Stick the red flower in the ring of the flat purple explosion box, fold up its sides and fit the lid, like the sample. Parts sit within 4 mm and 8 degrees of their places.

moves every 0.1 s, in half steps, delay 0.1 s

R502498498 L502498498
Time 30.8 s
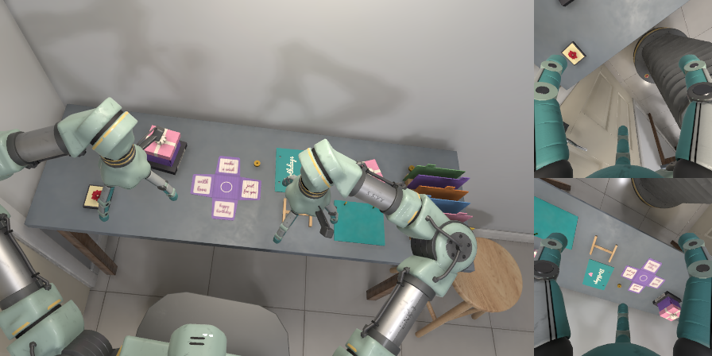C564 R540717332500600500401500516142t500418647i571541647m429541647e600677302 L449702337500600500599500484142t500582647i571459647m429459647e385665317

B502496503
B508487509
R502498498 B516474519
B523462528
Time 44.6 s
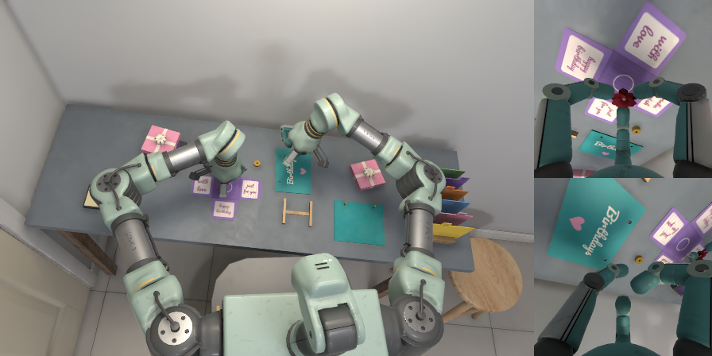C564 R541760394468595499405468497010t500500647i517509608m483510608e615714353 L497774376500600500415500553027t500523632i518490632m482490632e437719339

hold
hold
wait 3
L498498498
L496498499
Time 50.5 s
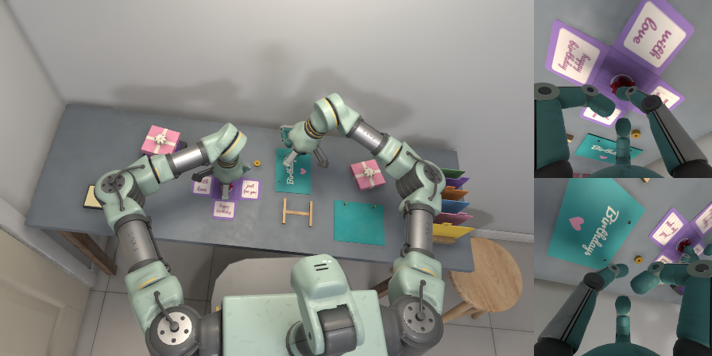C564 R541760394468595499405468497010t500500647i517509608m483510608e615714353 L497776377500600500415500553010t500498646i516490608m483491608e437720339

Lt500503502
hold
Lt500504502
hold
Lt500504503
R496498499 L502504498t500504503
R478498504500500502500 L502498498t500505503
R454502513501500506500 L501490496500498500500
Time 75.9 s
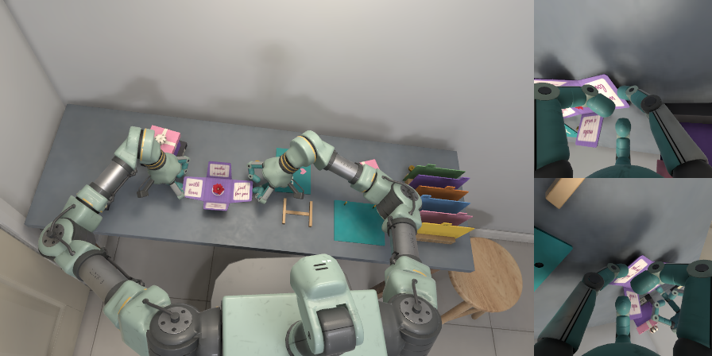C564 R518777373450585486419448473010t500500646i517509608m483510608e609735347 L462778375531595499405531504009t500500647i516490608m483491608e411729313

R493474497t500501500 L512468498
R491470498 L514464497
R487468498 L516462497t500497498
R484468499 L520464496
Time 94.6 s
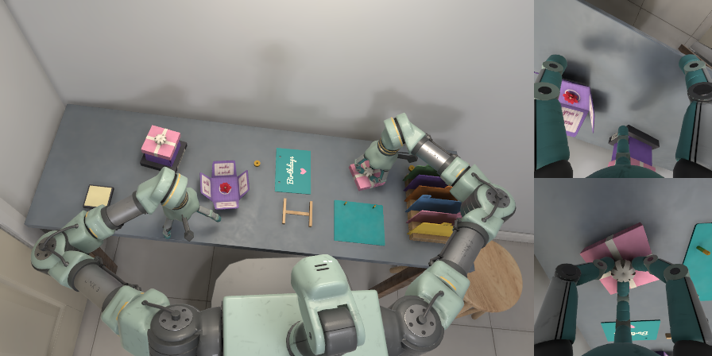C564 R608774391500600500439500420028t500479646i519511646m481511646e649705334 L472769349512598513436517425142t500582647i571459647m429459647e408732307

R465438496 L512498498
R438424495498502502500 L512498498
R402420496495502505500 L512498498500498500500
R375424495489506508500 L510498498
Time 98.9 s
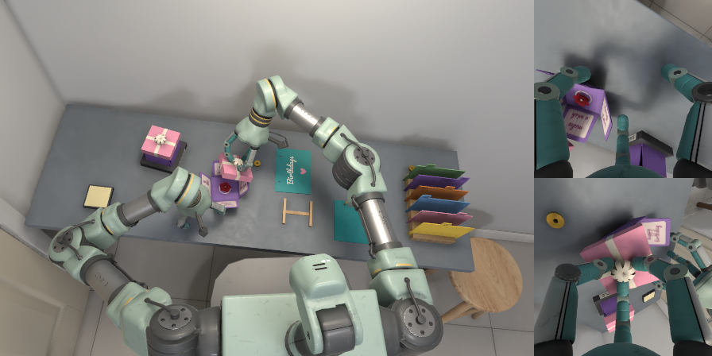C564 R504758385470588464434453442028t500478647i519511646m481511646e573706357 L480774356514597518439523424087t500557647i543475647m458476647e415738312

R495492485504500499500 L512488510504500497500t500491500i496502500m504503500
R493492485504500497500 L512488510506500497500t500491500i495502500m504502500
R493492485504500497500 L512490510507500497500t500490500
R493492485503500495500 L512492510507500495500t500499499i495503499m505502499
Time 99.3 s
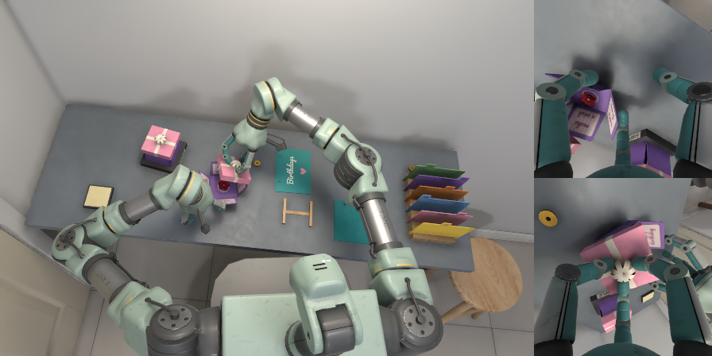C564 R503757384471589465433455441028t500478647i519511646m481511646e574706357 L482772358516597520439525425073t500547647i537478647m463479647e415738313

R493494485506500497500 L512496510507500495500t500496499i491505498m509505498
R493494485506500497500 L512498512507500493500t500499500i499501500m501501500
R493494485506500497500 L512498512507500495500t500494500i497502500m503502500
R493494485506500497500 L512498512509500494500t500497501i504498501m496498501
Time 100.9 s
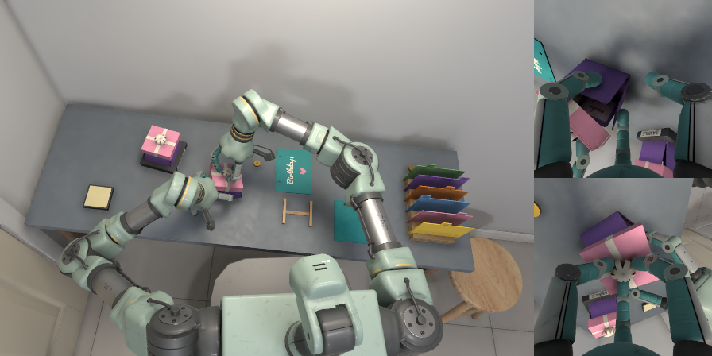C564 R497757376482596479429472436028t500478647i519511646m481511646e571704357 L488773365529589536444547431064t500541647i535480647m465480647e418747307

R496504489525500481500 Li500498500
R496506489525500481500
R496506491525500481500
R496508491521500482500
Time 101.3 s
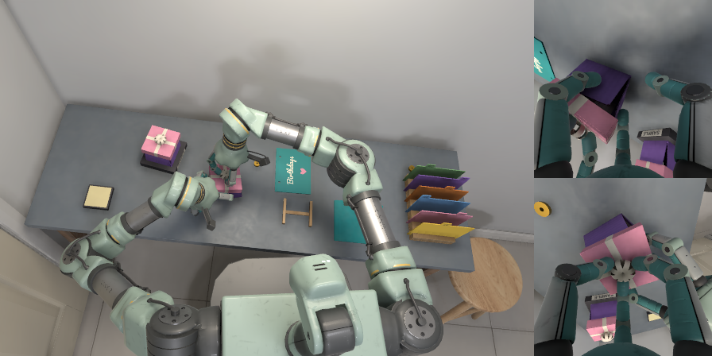C564 R497758375492599492427488433028t500478647i519511646m481511646e567701357 L488772365529588536444547431065t500541647i535479647m465480647e418747307

R499508492518500486500 L502496498
R501504496511500492500 L497496493498500502500
R501502496 L489494484494500503500
R502502498502500498500 L480490471493500505500
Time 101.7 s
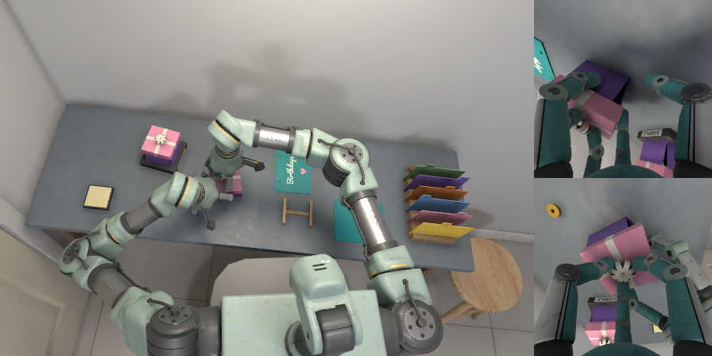C564 R496759375500600501426500432028t500478647i519511646m481511646e565700356 L488772365529589536444546431065t500541647i535479647m465480647e417746307

R502502498 L473488462489500508500i500501500
R504502499 L470488461490500510500
R504502499 L473488462490500510500
R506502501 L483492473
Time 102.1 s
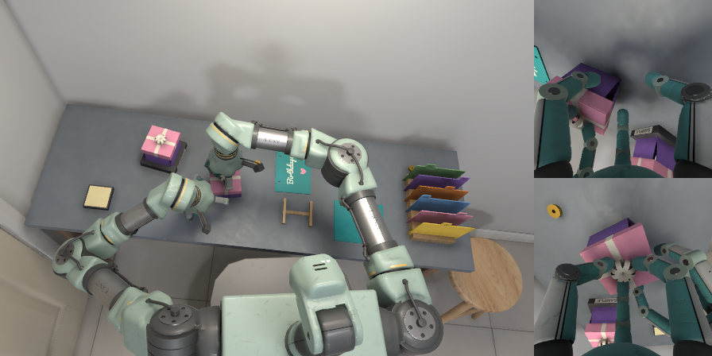C564 R496760375500600501426501432028t500478647i519511646m481511646e564700356 L483771360525591531443540429065t500541647i535480647m465480647e414743306

R506504501
hold
hold
hold
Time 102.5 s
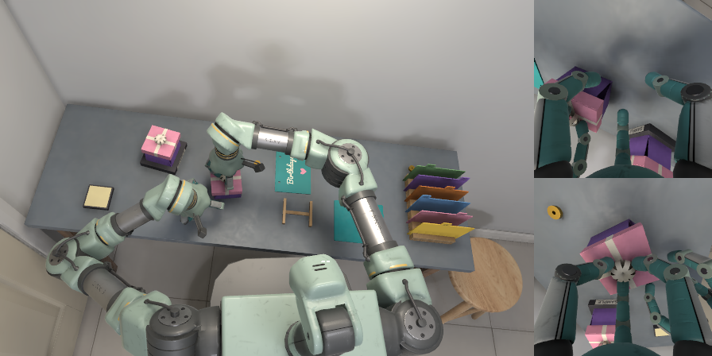C564 R497761375500600501426501432028t500478647i519511646m481511646e565701356 L481771357523593529442538428065t500541647i535480647m465480647e412741306

hold
R502500498
R502506500
R500510500
R500510500
R502506502
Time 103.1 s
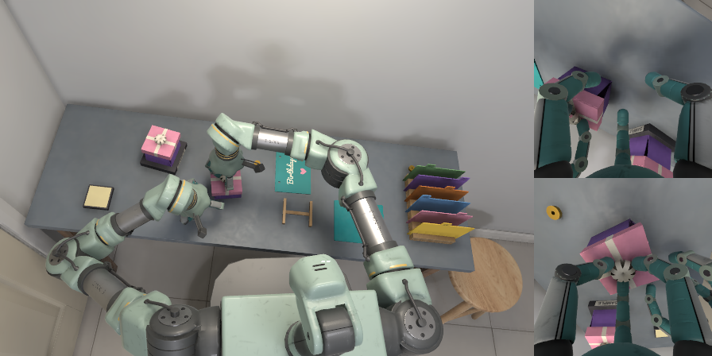C564 R496762375500600501426501432028t500478647i519511646m481511646e564701356 L481771357523593529442537428065t500541647i535480647m465480647e412741306

R505502503
R508502509
R510502512
R511502514
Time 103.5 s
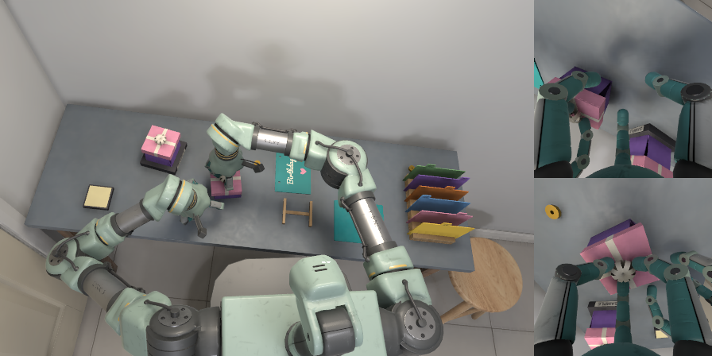C564 R497762376500600501426501432028t500479646i519511646m481511646e564701356 L481771357523593529442538428065t500541647i535480647m465480647e412741306

R510502510
hold
hold
hold
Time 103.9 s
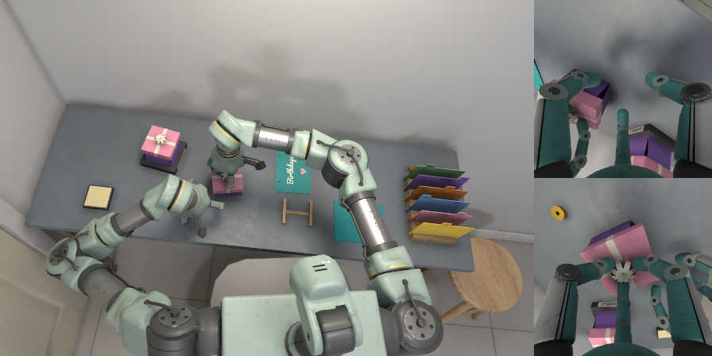C564 R498762377500600501426501432028t500479646i519511646m481511646e565701356 L481771357523593529442538428065t500541647i535480647m465480647e412741306

R505502503
R505502507
R508502511
R511502514
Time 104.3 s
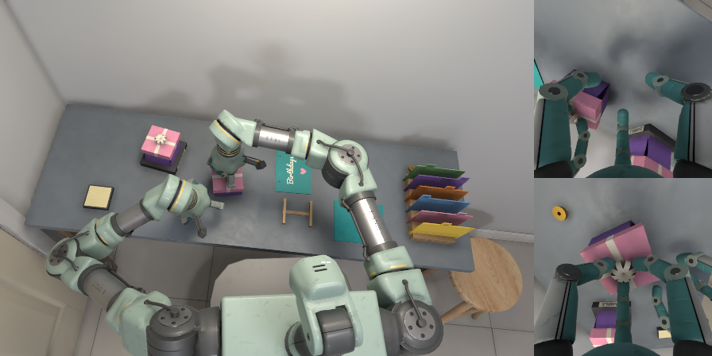C564 R498762378500600501426501432028t500479646i519511646m481511646e565701356 L481771357523593529442538428065t500541647i535480647m465480647e412741306

hold
hold
hold
hold
Rt500505498i494497498m506496498 L494472509494500503500
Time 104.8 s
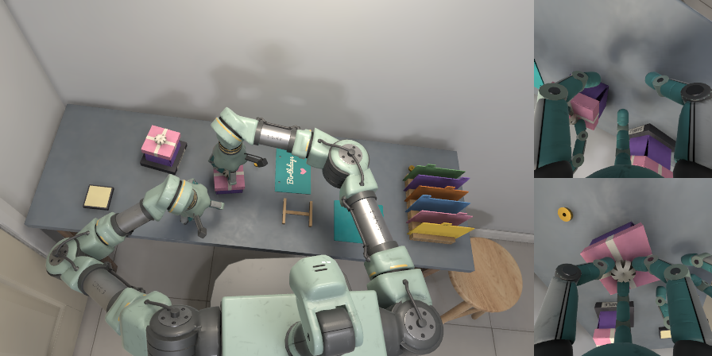C564 R499762380500600501426501432028t500479646i519511646m481511646e565701356 L481771357523593529442538428065t500541647i535480647m465480647e412741306

R502500502t500502499i498499499m502498499 L486450521489500508500
Rt500499500i501500500m499500500 L475432537486500511500
R502496500t500498500i502501500m498501500 L469430549484500513500
R506482499t500496500i503502500m497502500 L464436556482500514500
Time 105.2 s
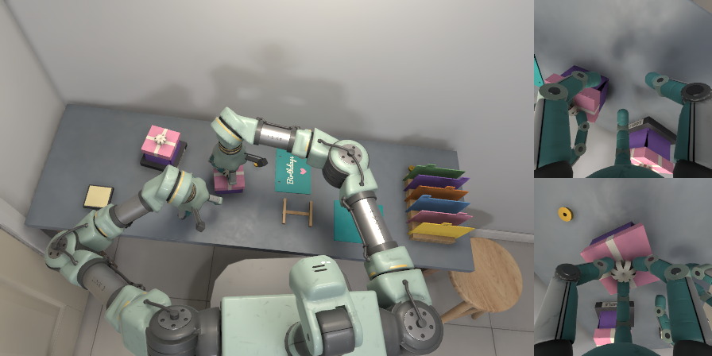C564 R499762380500600501426501432030t500478646i520512646m480512646e565701356 L479764361520595524440531426065t500541647i535480647m465480647e413733313

R509462496t500495500i504502500m496502500 L458440559482500514500
R524432498t500487500i511506500m489506500 L457444561483500516500
R542408494t500485500i513507500m487507500 L455446562485500515500
R568394495 L455448563485500515500
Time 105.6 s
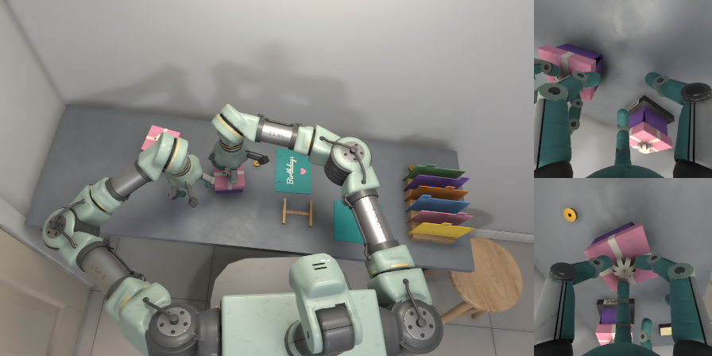C564 R500757380500600501426501432046t500469647i527515646m473516646e568696357 L472755370513598515438519424065t500541647i535480647m465480647e414721321

R586396494 L455452563483500516500
R589412495498500500500 L457456563481500516500e527412548
R578436493t500499500 L460462556481500518500e529410543
R552462494 L471470540486500513500
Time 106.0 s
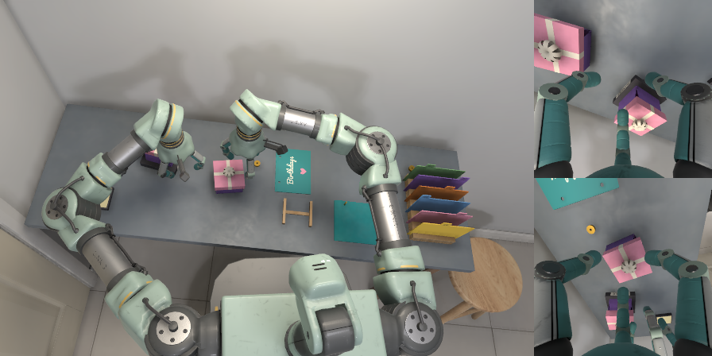C564 R512741380500600501426501432064t500460646i535520646m465520646e581686358 L464748380504600505437506422065t500541647i535480647m465480647e418708328

R528480495
hold
hold
hold
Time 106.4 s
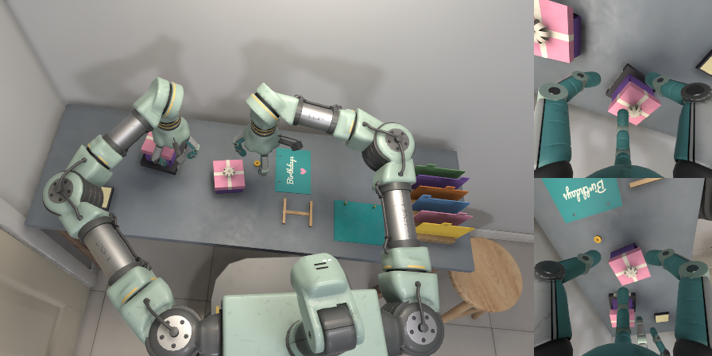C564 R517738379500600500426500432065t500460646i535520646m465520646e584684358 L461746384500600500437500422065t500541647i535480647m465480647e419703330

hold
hold
hold
R502498500 L504498497
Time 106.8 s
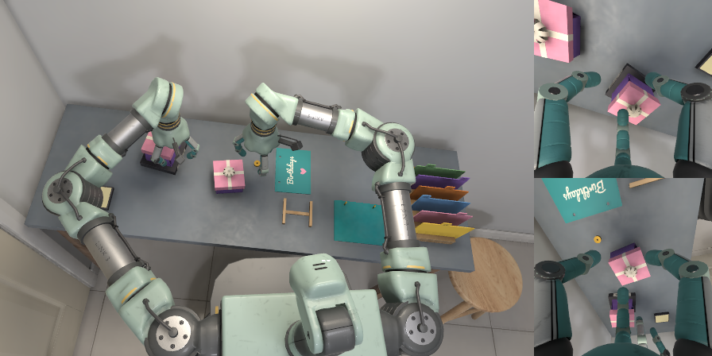C564 R517738379500600500426500432065t500460646i535520646m465520646e584684358 L461746384500600500437500422065t500541647i535480647m465480647e419703330

R502498500
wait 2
R503518518495494505500 L518502476
R502540540488488510500 L534510455500498500500
R493574560483484516500 L561524434
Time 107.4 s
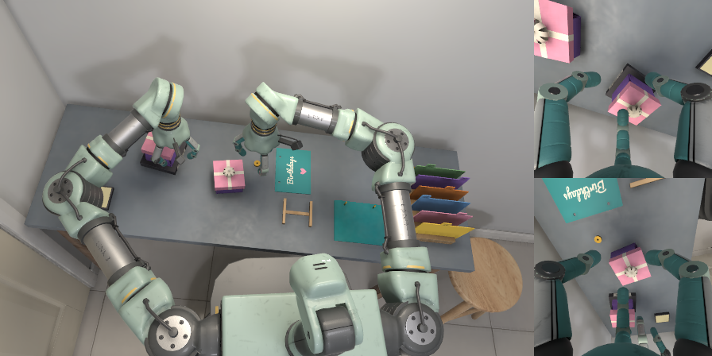C564 R517739381499600499427499431065t500460646i535520646m465520646e584686358 L462746383500600500437500422065t500541647i535480647m465480647e419704330

R485598570481482518500 L582536426
R474618566483482517500 L598550425500498500500
R470628559485482517500 L603562432
R469626542490486512500 L595570445
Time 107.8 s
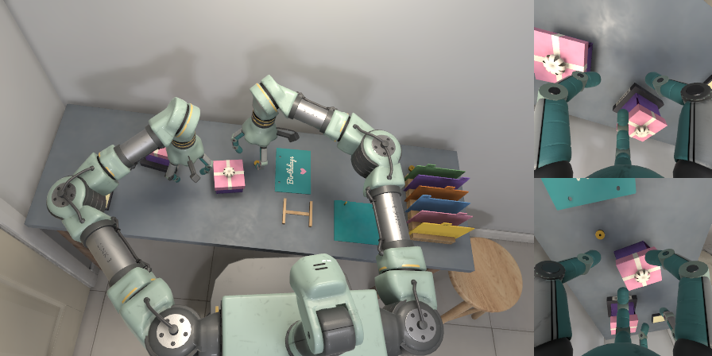C564 R513757392490599487436483425065t500460646i535520646m465520646e576698358 L476754371500600500438500422065t500541647i535480647m465480647e421712331

R472616526496492509500 L580574462
R477594508 L557566481
R483568497 L537552493
R490540490 L523532504
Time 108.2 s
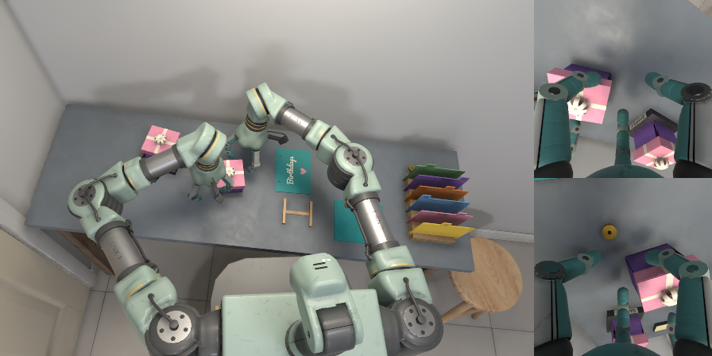C564 R509773396487598484439479423065t500460646i535520646m465520646e567709356 L486764366500600500438500421065t500541647i535480647m465480647e428721333

R491518485 L516516509
R493504485 L512504510
R493498485500500500500 L510498510
R495496487 L508496509
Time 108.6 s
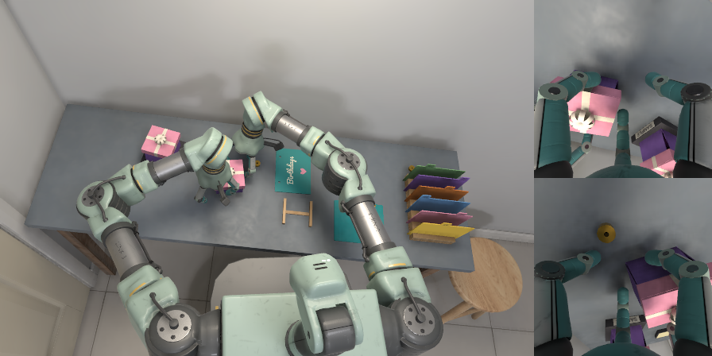C564 R507777394487598484440479423065t500460646i535520646m465520646e567711356 L489767368500600500438500421065t500541647i535480647m465480647e430723334

R497496486 L506496509
R500496488 L505498507
R502498487 L503498506
R502498489 L503498506
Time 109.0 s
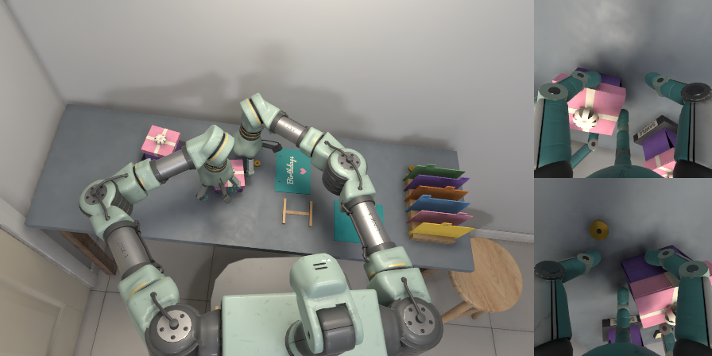C564 R507777393487598484440479423065t500460646i535520646m465520646e568711356 L489767369500600500438500421065t500541647i535480647m465480647e431723334

R502498489i500501501
L502496502
hold
R504496501 L501496494
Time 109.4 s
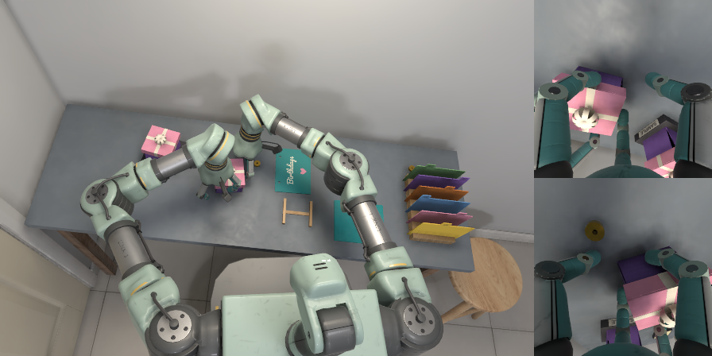C564 R506777392487598484440479423065t500460646i535520647m465520646e568711356 L489767370500600500438500421065t500541647i535480647m465480647e431722335

R505496507m500501501 L500496488
R508496513 L497498482
R510494512 L494494481
R514480512502500500500 L489482484
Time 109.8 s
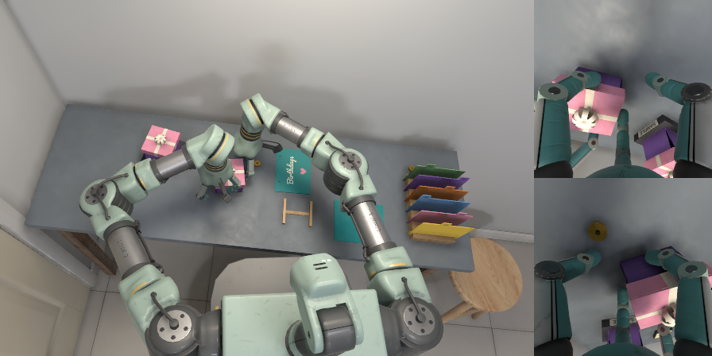C564 R507777393487598484440479423066t500460646i535521647m465521647e567711356 L489767369500600500438500421065t500541647i535480647m465480647e430723334

R522458506504500497500 L484464489
R538430495507500495500 L468440502
R557408481509500492500e578450516 L450424516
R578396463511500492500e609446516 L427418536
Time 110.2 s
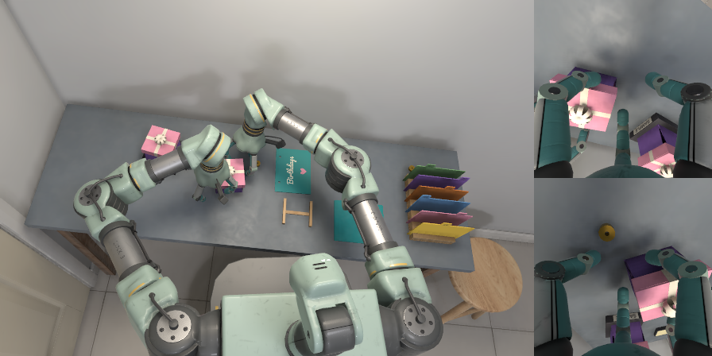C564 R510770394488598486439482423066t500460646i535521647m465521647e573705358 L486762368500600500438500421065t500541647i535480647m465480647e426718333

R594392448512500490500 L410422554
R600398436514500489500 L403432567
R599408432516500487500 L404444571
R588428437514500487500 L416458563
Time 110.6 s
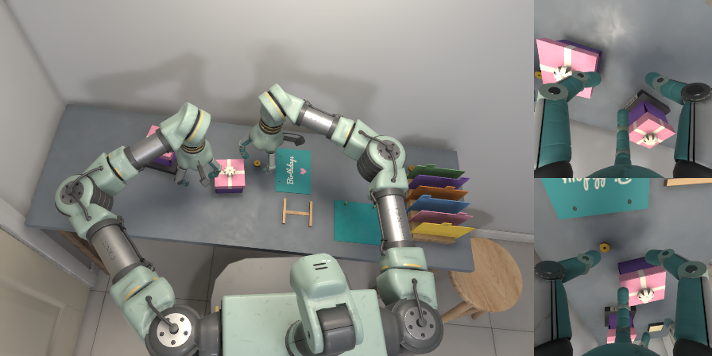C564 R524754387494600493438491422066t500460646i535521647m465521647e593695359 L472750376500600500438500421065t500541647i535480647m465480647e420707331

R571446446512500490500 L434470551
R546468465 L461482532
R525482481503500495500 L481490516
R509492492
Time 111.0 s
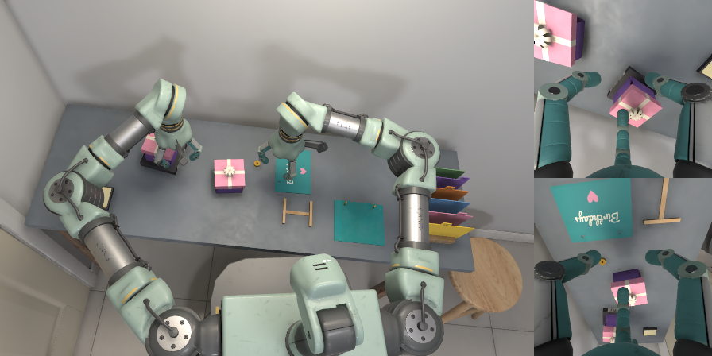C564 R535746380499600500438500421066t500460646i535521647m465521647e603690357 L461746384500600500438500421065t500541647i535480647m465480647e419703330

hold
hold
hold
hold
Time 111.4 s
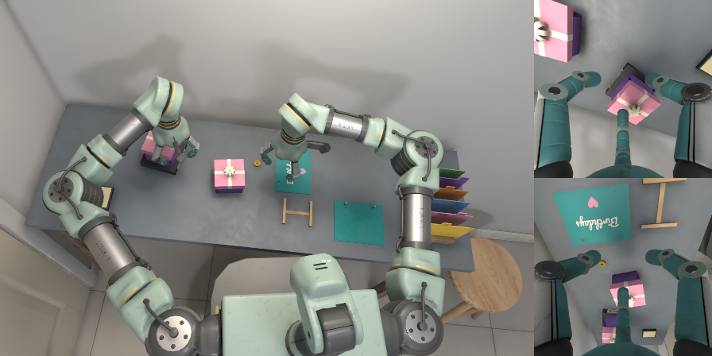C564 R536746379500600500438500421066t500460646i535521647m465521647e603689357 L461746385500600500438500421065t500541647i535480647m465480647e419703330

hold
hold
R500498498
hold
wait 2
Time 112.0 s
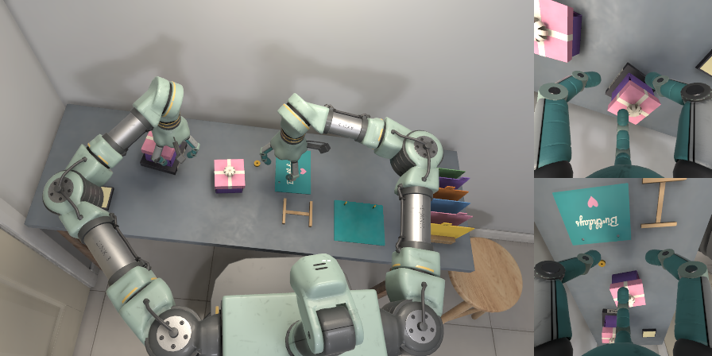C564 R535746379500600500438500421066t500460646i535521647m465521647e602689357 L461746385500600500438500421065t500541647i535480647m465480647e419703330

hold
R496502478515492493500t500492500i507504499m493504499 L519506513489490506500t500507500i506496500m493496500
R490508459528484487500t500486500i511506499m489506499 L535516526480482512500e569478554
R479516445543476478500i511506500 L554530537472474515500e599470573
R471524444548472473500t500493500 L562538539471472520500t500503500e618474575
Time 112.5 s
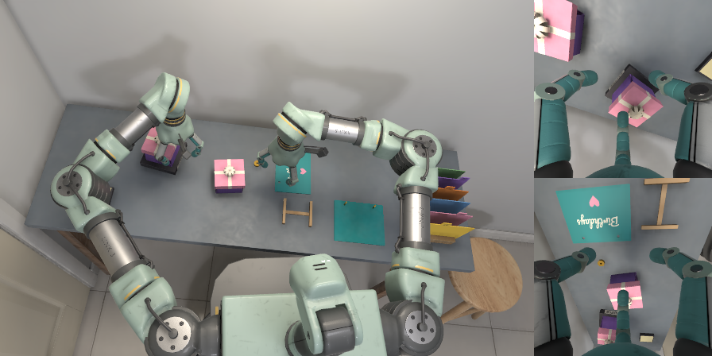C564 R534747374507599515445516418089t500447647i545526647m455526646e600688357 L466749388495599489446488417078t500547647i540477647m459476647e427701336

R461532446551470468500 L564546537471472520500e630486573
R452538450550470464500 L563552533473474519500
R446546453550472462500 L560558527477476519500i501500500
R442552460548472462500e329478479 L557562522481480518500
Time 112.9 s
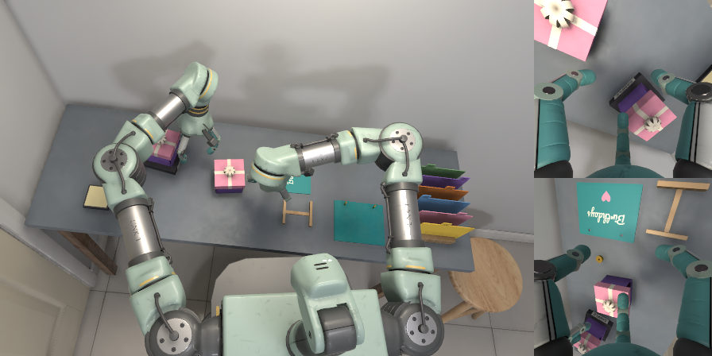C564 R528753369519590540462544419091t500446647i547527647m454527646e583683358 L474756393488596475459472413080t500548647i541476647m459476647e446699346

R439560469546474463500e323490468 L554568516485484515500
R439566479540478466500 L551570509490488510500
R442570493528486474500 L545572502493492507500
R448568504515492485500 L538568495
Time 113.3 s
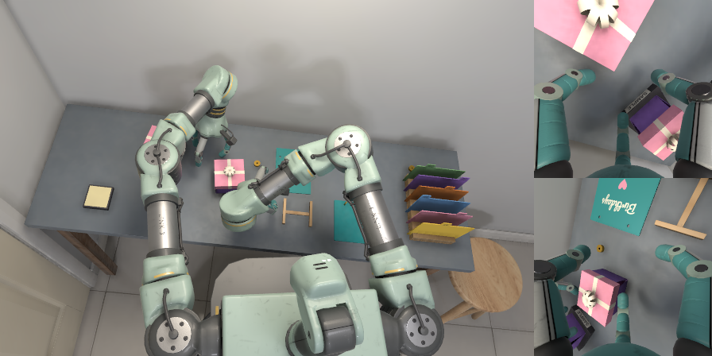C564 R517764366529572563484568429091t500446647i547527647m454527646e556683352 L483769396484593466468462413080t500548647i541476647m459476647e463705351

R460556514 L529558490
R475542517 L521544490
R486524513 L512526490
hold
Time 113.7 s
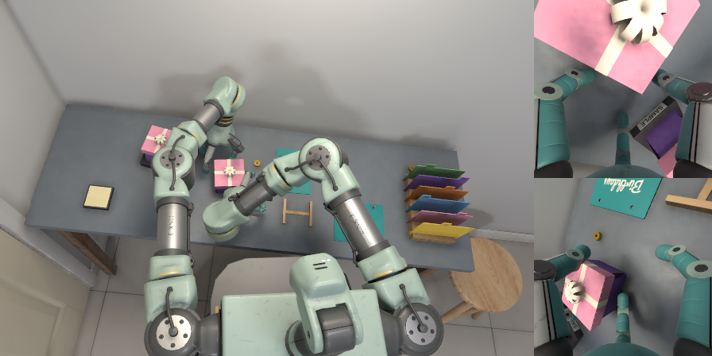C564 R512771368530571564486570430091t500446647i547527647m454527646e549690350 L486776395484592465469462413080t500548647i541476647m459476647e468711351

hold
hold
R502498498
Li500499500
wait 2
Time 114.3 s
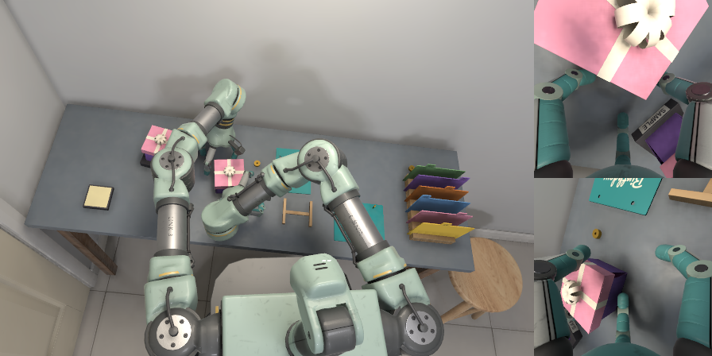C564 R512771368530571564486570429091t500446647i547527647m454527646e549690350 L486776394484593466469462413080t500548647i541476647m459476647e467711351

L499498494
hold
hold
Li500499500
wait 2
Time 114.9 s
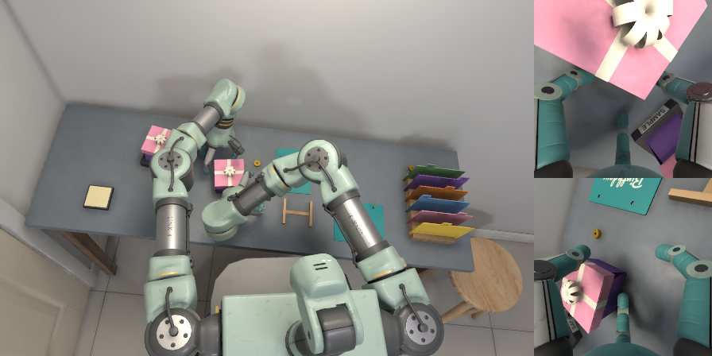C564 R512771368530571564486570429091t500446647i547527647m454527646e549690350 L485776394484593466469462413080t500548647i542476646m459476647e467711350

R502498502 L501496494
R501498504 L500494492
R501498508 L502494489
R501496508 L504494487
R502496510 L504496487i500501500
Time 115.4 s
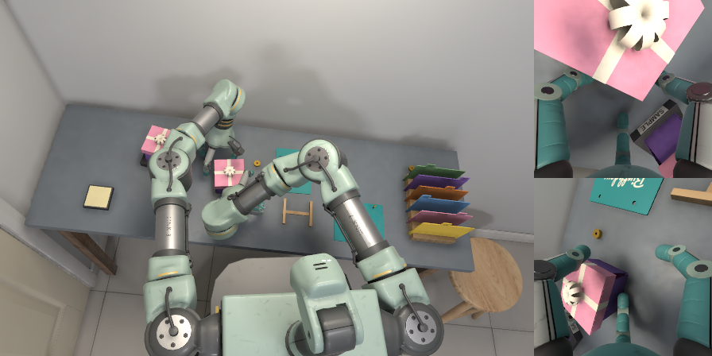C564 R512771369530571564486570429091t500446647i547527647m454527646e549690350 L486776393484592466469462413080t500548647i542475646m459476647e465711350

R502496510
R500496510
R500498510m499500501
R500498512m498499501
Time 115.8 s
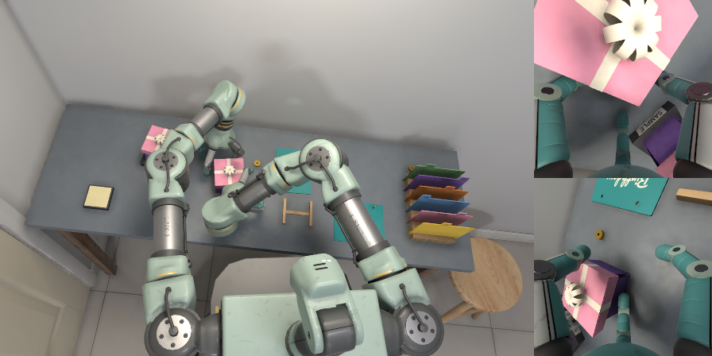C564 R512771371530571564486569429091t500446647i547527647m455528646e550690351 L486776393484593466469462413080t500548647i541475646m459476647e464711350

R500498512
R502498510 Li501502500
R501498506m497498500
Li501503501
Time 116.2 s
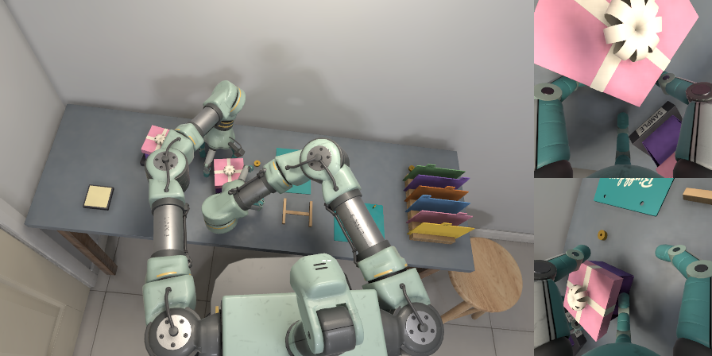C564 R512771373530571564486569429092t500446647i547527647m454528647e550690351 L486776393484593466469462413080t500548647i541475646m459476647e464711350

hold
R502498500
Li502503500
hold
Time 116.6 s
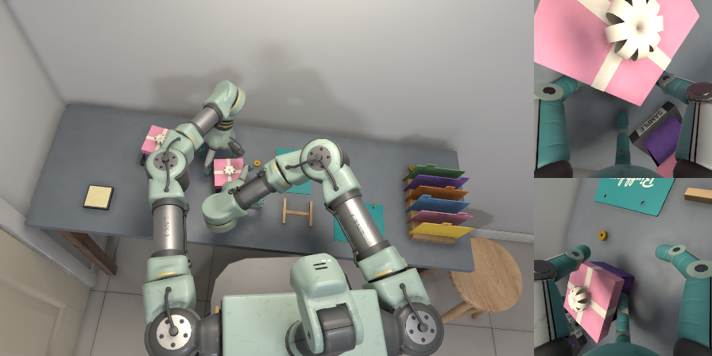C564 R512771373530571564486569429092t500446647i547527647m453527647e550691351 L486776393484593466469462413080t500548647i541476647m459476647e464711350

hold
hold
hold
hold
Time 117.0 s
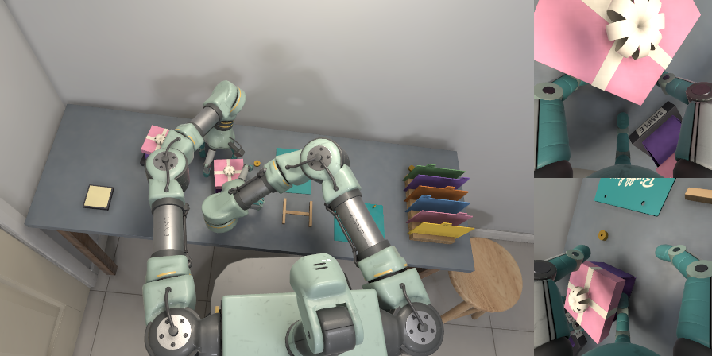C564 R512771373530571564486569429092t500446647i547527647m453527647e550691351 L486776393484593466469462413080t500548647i541476647m459476647e464711350

R501498496
R502498491
R503498485
R503496481m500501500
R504494479
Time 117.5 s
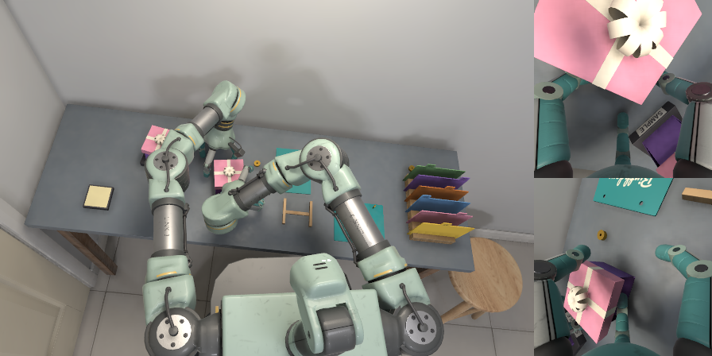C564 R512771372530571564486570429092t500446647i547527647m452526647e550690351 L486776393484592466469462413080t500548647i542477647m459476647e464711350

R504492479 Li501500499
R504482477
R502472479
R499460482 Li500499500
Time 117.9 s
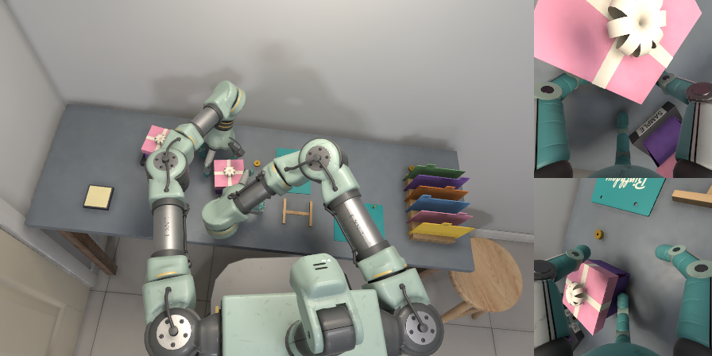C564 R512769368530571564486570429092t500446647i547527647m453527647e549689350 L486776393484592466469462413080t500548647i543477646m459476647e464711350

R497452486 Li499499501
R497452493m501500500
R498458498
R499472506
